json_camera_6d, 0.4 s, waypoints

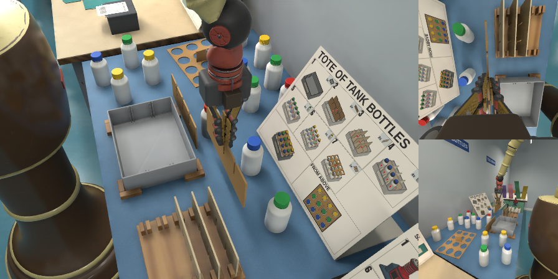R 32 -6 787, 1 66 75, -95 25 -21, 3. Base. Camera 777, 0 -66 -75
{"arm": {"position": [0.032, -0.006, 0.787], "rotation": [0.326, 0.705, -0.630, -0.945, 0.251, -0.208], "gripper": 0.003}, "base": [0.000, 0.000, 0.000]}

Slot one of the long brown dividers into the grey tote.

{"arm": {"position": [-0.094, -0.094, 0.850], "rotation": [0.319, 0.733, -0.600, -0.948, 0.240, -0.210], "gripper": 0.000}, "base": [0.000, 0.000, 0.000]}
